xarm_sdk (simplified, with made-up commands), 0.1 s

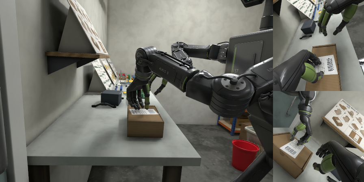R 451 -141 990, 43 9 -90, 88 17 44, 26, tips 15 26 125, 21 68 125, 4 67 125, -13 68 122, -27 69 110. L 507 -12 947, -23 8 -97, -46 87 18, 27, tips 15 -28 124, 21 -67 125, 4 -73 128, -13 -67 122, -27 -69 109. Base. Camera 592 681 1144, -7 -98 -19, -100 6 5
right.set_servo_cartesian([451.5, -141.1, 989.6, 153.9, -0.4, 101.2])
right.set_gripper_position(234)
right.move_thumb(14.9, 26.1, 124.6)
right.move_index(20.8, 67.7, 125.0)
right.move_middle(4.1, 67.3, 124.7)
right.move_ring(-12.6, 68.0, 121.5)
right.move_little(-27.4, 69.3, 109.6)
left.set_servo_cartesian([507.3, -11.9, 946.6, 169.4, -9.7, -150.4])
left.set_gripper_position(239)
left.move_thumb(15.2, -27.7, 124.0)
left.move_index(21.0, -66.5, 125.2)
left.move_middle(3.9, -72.8, 127.5)
left.move_ring(-12.6, -67.3, 122.1)
left.move_little(-27.2, -69.3, 109.0)
base.move(0.0, 0.0, 0.0)

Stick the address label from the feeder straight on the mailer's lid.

right.set_servo_cartesian([470.8, -185.6, 992.9, 159.1, -2.4, 97.5])
right.set_gripper_position(237)
right.move_thumb(14.6, 25.8, 124.6)
right.move_index(20.8, 67.6, 125.0)
right.move_ring(-12.8, 67.2, 121.5)
right.move_little(-27.5, 69.5, 109.6)
left.set_servo_cartesian([486.3, -12.6, 947.6, 169.4, -9.8, -150.3])
left.set_gripper_position(215)
left.move_thumb(15.4, -27.6, 124.0)
left.move_index(21.0, -66.2, 125.3)
left.move_middle(3.9, -66.8, 125.5)
left.move_ring(-12.6, -67.1, 122.1)
left.move_little(-27.3, -69.1, 108.9)
base.move(-0.2, 0.1, 0.0)
